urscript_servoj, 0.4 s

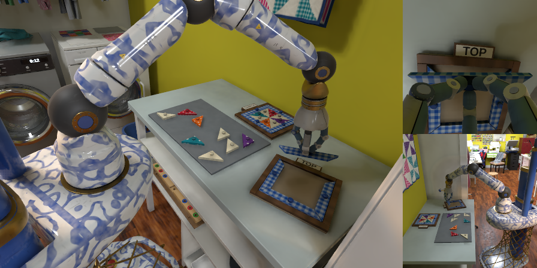R joints 22 48 -36 81 33 51 50, 478 -419 93, 11 -15 -98, -43 -90 9, 9, tips 0 -13 146, 11 6 146, -11 6 147. Torso joints 505. Base. Camera -168 -445 520, 70 43 -57, 55 -83 4
servoj([0.3818, 0.8409, -0.6360, 1.4053, 0.5677, 0.8834, 0.8735])
rq_move(238)
set_thumb([0.000, -0.013, 0.146])
set_index([0.011, 0.006, 0.146])
set_middle([-0.011, 0.006, 0.147])
set_torso([0.505])
set_base([0.000, 0.000, 0.0000])

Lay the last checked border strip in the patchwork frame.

servoj([0.5171, 1.0447, -0.6168, 1.0929, 0.5825, 1.1626, 1.0056])
rq_move(255)
set_thumb([0.000, -0.008, 0.144])
set_index([0.005, 0.003, 0.142])
set_middle([-0.005, 0.002, 0.144])
set_base([0.000, 0.000, -0.0001])
